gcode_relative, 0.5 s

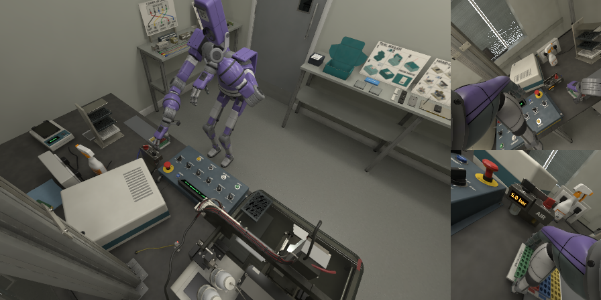R 651 7 775, 0 0 -100, 100 1 0, 80, tips 15 0 125, 23 96 126, 6 96 125, -10 40 61. L 485 217 1179, 0 0 -100, -100 0 0, 96, tips 15 12 123, 21 -106 124, 4 -106 125, -13 -107 122. Base. Camera 1138 894 1855, -52 -38 -77, -64 76 5

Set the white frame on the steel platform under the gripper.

T1 G91 G1 X-0.3 Y0.0 Z8.8 A0.0 B0.0 C0.0 S65.7
T1 M100 (ring) 0.0 0.5 -2.8
